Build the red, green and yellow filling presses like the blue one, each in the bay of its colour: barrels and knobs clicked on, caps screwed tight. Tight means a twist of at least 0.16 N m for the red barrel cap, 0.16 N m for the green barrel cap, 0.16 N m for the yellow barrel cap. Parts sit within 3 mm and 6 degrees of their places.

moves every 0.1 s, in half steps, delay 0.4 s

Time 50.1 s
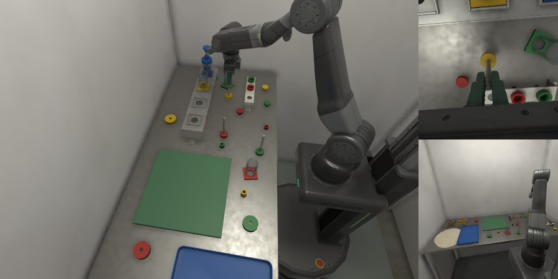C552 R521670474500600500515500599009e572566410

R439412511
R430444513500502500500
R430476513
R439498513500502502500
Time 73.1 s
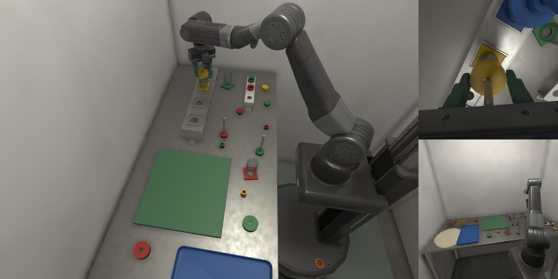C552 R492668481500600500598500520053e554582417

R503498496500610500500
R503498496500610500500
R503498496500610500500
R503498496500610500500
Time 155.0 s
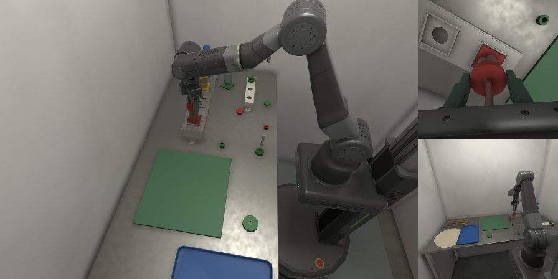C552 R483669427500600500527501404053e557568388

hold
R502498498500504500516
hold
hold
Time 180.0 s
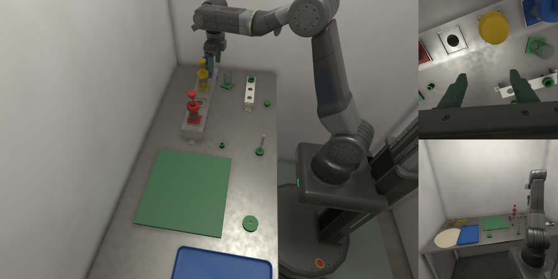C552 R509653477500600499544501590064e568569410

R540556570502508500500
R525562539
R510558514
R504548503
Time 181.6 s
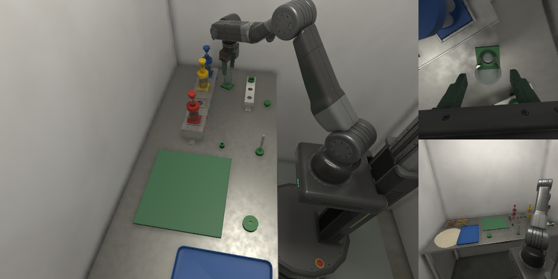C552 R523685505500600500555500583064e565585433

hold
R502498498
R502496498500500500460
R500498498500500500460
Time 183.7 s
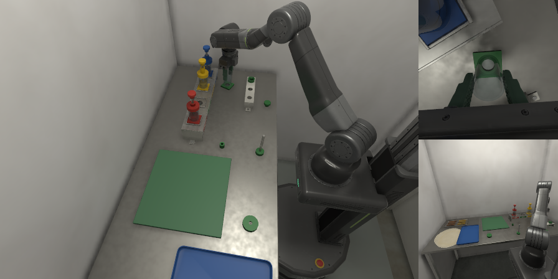C552 R523691506501600500555500583043e563587434

R491388482
R482384468500496500500
R472384456500494500500
R465386447500490500500
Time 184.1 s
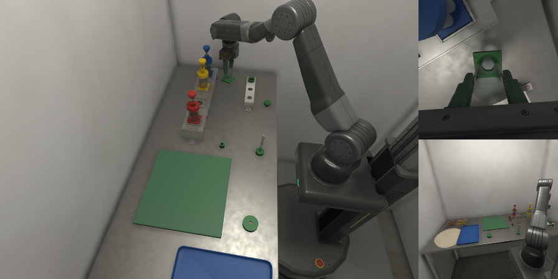C552 R523672505500600500555500583043e567581430

R464390444500488500500
R459398435500484500500
R453412426500480502500
R443440414500474502500
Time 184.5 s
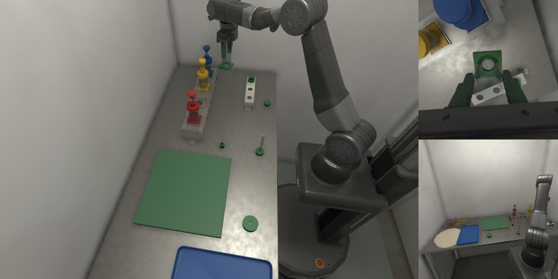C552 R517647497500600500551500586043e569574421

R435470402498470500500
R430492395498468500500
R432502396500470500500
R440514407500478500500
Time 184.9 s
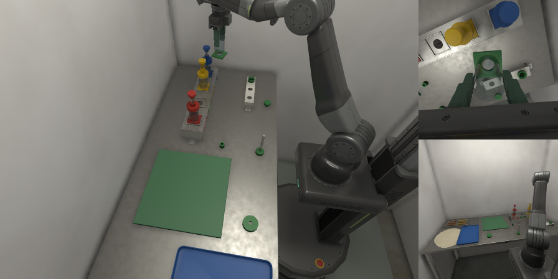C552 R508630484500600500541500591043e568569411

R453528424500488500500
R472548454500494502500
R490566480500498502500
R499590496
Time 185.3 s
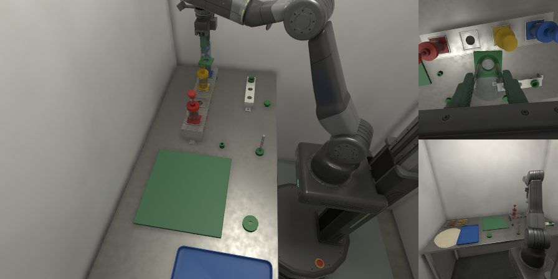C552 R491630460501600500517500598043e563568401

R500610498
R500610498
R502596498
R504572499
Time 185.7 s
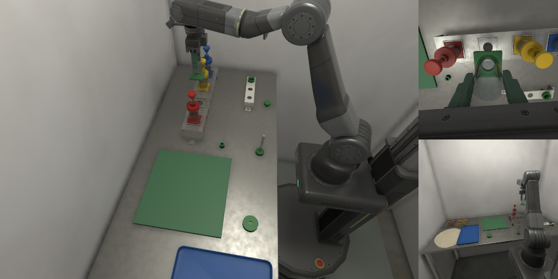C552 R487641454500600500515500599043e561569400

R502544498
R502520498
hold
hold
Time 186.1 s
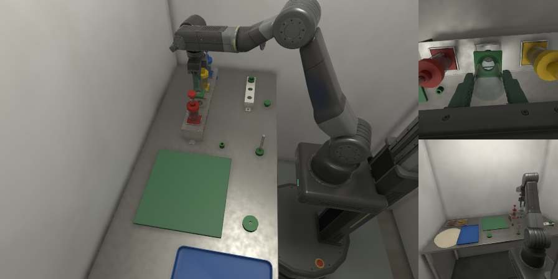C552 R487666454500600500515500599043e556573402

hold
hold
R500502498500496500500
R500508498500492500500
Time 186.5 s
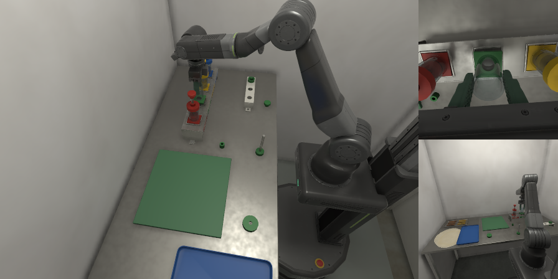C552 R487669454500600500515500599043e555573402

R500512498500492500500
R502514498
R503516496
R503516496
R502518498
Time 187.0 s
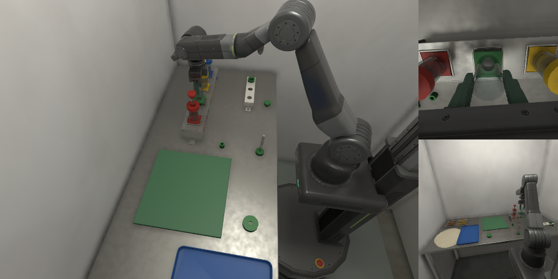C552 R487670454500600500511500599043e555574402

R502526498
R500532498
R500538498
R500534498
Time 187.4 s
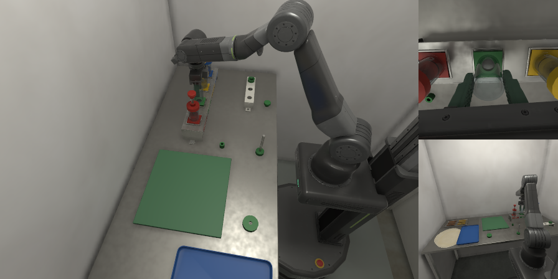C552 R487673454500600500510500599043e554575403

hold
hold
R502522498
R502512498
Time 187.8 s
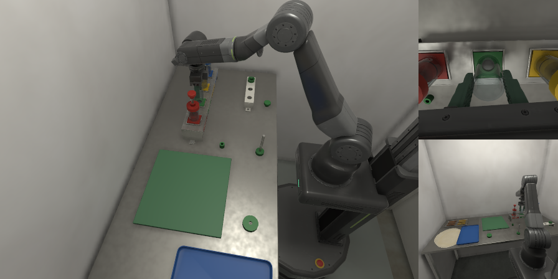C552 R487674454499600500510500599043e553575403

R502502498
R502492498
hold
R502490498
hold
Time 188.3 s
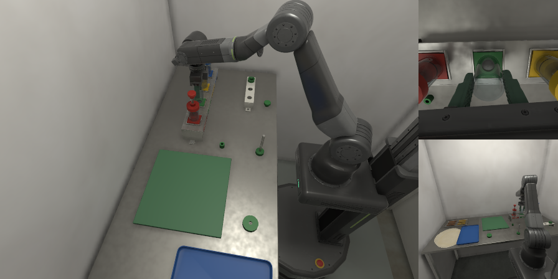C552 R487674454499600500510500599043e554575403

hold
R502496498500500500500
hold
hold
hold
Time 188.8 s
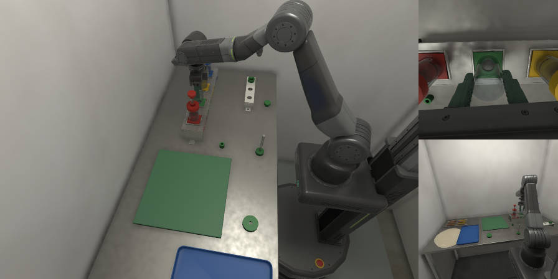C552 R487674454500600500510500599043e554575403

R502498498
hold
hold
hold
R502498498500500500517
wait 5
R500494498
R500476498
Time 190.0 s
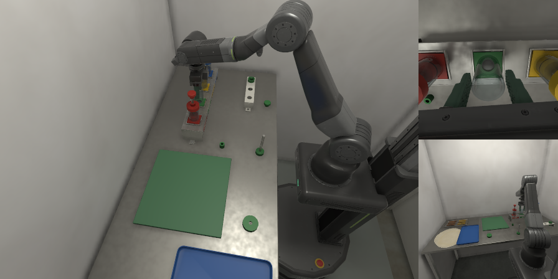C552 R487674454500600500510500599060e554575403

R502454498
R503428496500502500500
R504412499
R511416504
R522432514500500500495
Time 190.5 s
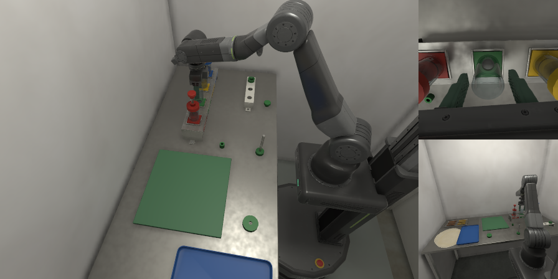C552 R487670454500600500510500599060e555574402

R538456525
R552476536
R563494542
R570508550
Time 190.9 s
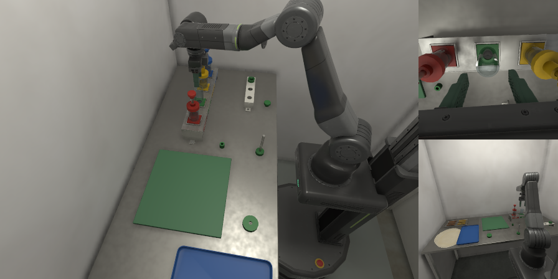C552 R489653455500600500511500599060e561569401

R583530558500502500500
R592548564
R596558565500502498500
R594562564502502498500
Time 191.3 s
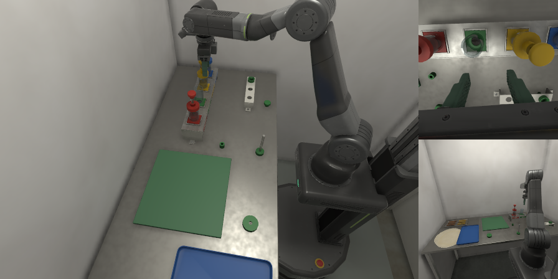C552 R502650465500600500511500599055e567566404

R592564564502502500500
R592562564
R592564564500502500500
R590562562
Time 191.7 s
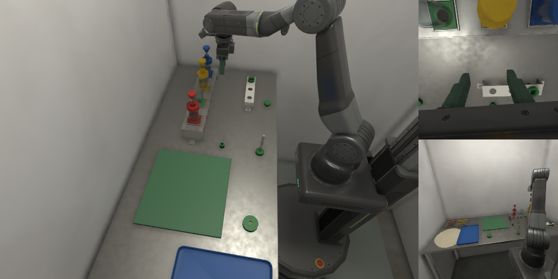C552 R519661477500600499512501599055e573566411

R583556556502502498500
R572546548502502498500
R553534534
R533522520
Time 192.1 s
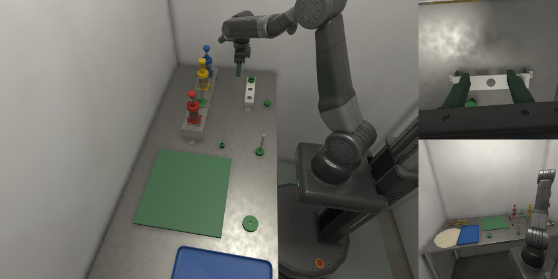C552 R541677493499600499514501599055e577570423

R515510509
hold
hold
R501500496
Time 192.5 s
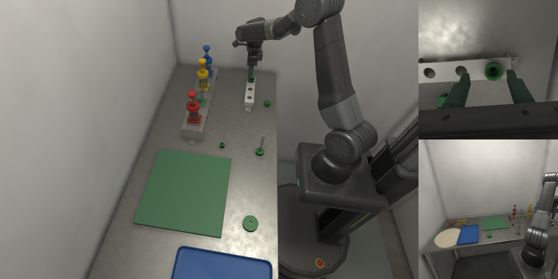C552 R553685502500600500515500599055e580574430

R503514496
R502528498
R500536498
R500532498
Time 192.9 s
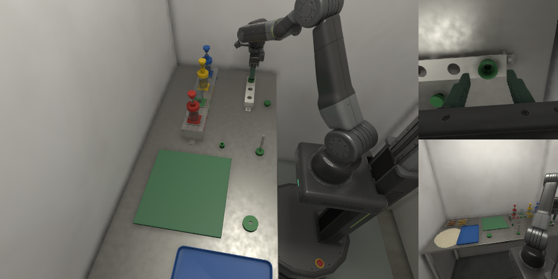C552 R554686502500600500515500599055e580574430

R500518498
hold
hold
R502498498500500500460
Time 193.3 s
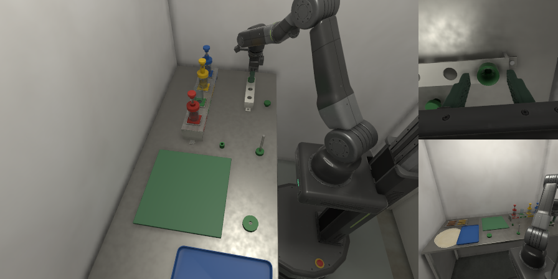C552 R554693502500600500515500599055e578577433

R502498498500500500460
R500498498500500500460
hold
hold
R502498498500500500466
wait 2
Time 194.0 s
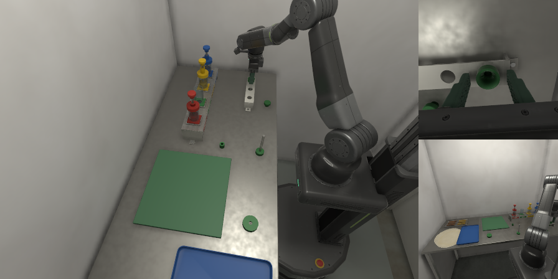C552 R554693502500600500515500599045e578577433

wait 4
R501482496
R501464496
R497442495
R490430490
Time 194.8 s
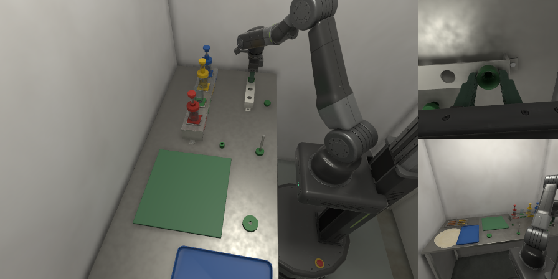C552 R554693502500600500515500599033e578577434

R467428471
R441432454
R420436440
R411442433
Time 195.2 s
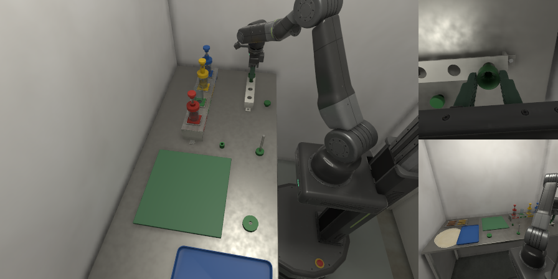C552 R552681501500600500515500599033e580573429

R407446430500502502500
R407448430
R407448430
R407448430
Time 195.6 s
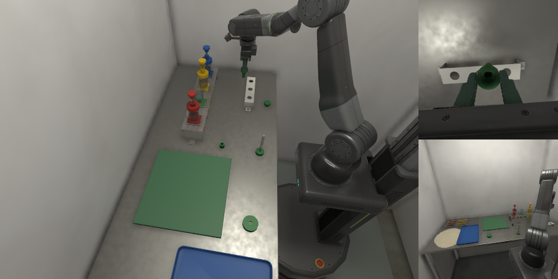C552 R534667488501600500515500599033e577568418

R405448429
R407452430500502500500
R415462433
R424474439
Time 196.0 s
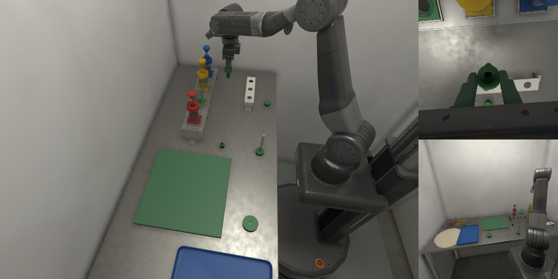C552 R516658475500600500516500599033e572566408

R436492449
R447508460
R461530470
R475548479
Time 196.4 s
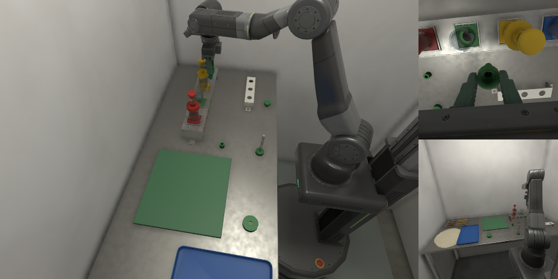C552 R497650461501600500517500599033e565567402

R490548490
R499538496
R502520498
hold
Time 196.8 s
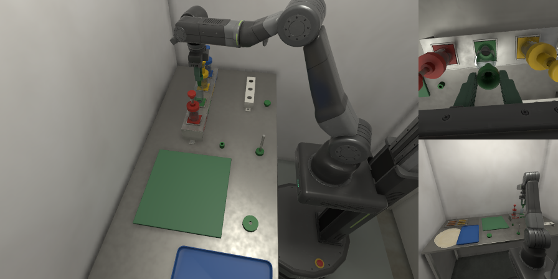C552 R488656454501600500517500599033e559571401

hold
R502498498
R502500498
R502504498
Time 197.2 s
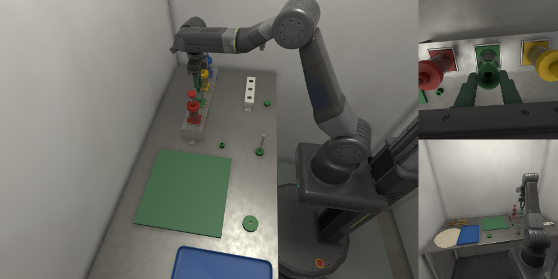C552 R487661454500600500517500599033e557572401

R500510498
R500512498
R502514498
R502514498
R502514498
hold
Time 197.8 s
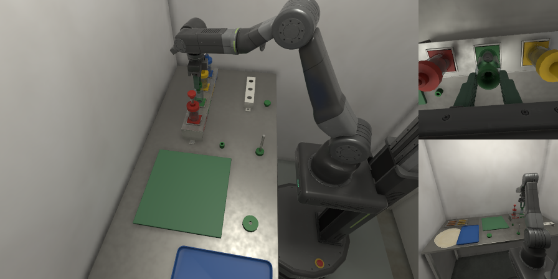C552 R487663454500600500517500599033e557572401

hold
hold
R502498498500500500518
hold
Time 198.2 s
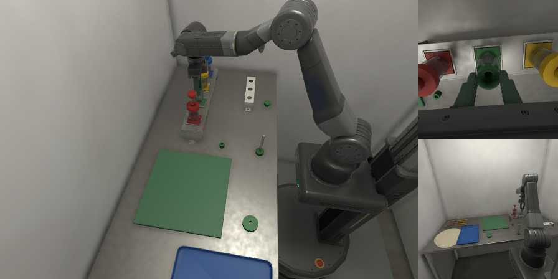C552 R487666454500600500517500599033e556573402

hold
hold
hold
hold
R503490494
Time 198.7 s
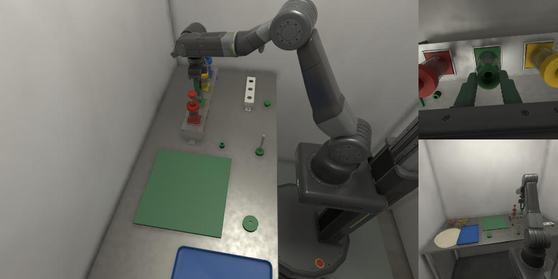C552 R487666454500600500516500599048e556573402

R508476491
R520468481500500502479
R534472468
R549480454
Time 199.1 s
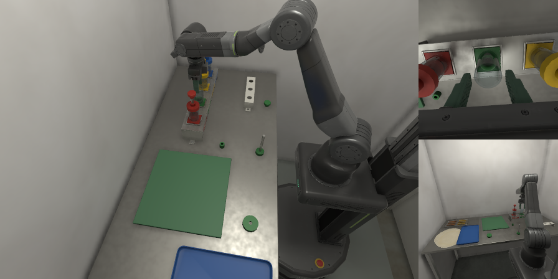C552 R487666454500600500517500599051e556573402

R557490445
R569500436
R583508424
R593512416500498498500
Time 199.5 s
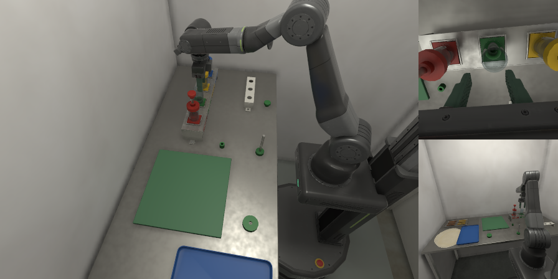C552 R494660447499600500517500599051e564566397

R596514412
R594516412
R596516412
R596516412
